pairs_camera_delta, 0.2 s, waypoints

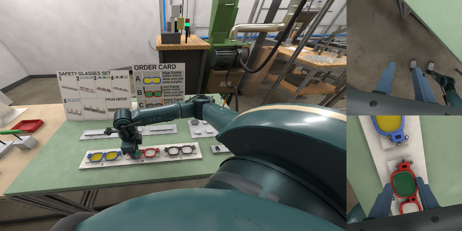R -178 171 541, -2 75 66, -10 -66 74, 43. L -525 263 295, 0 74 67, 82 -38 42, 32. Base. Head -40 42. Camera 524, 0 -74 -67

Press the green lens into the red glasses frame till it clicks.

R: position x=+0 y=-4 z=-4 rotation rx=+0.0 ry=-0.1 rz=+0.0 grip=-16 | L: position x=+0 y=+0 z=+0 rotation rx=-0.1 ry=-0.1 rz=-0.1 | base forward=+0 left=+0 turn_left=+0.0
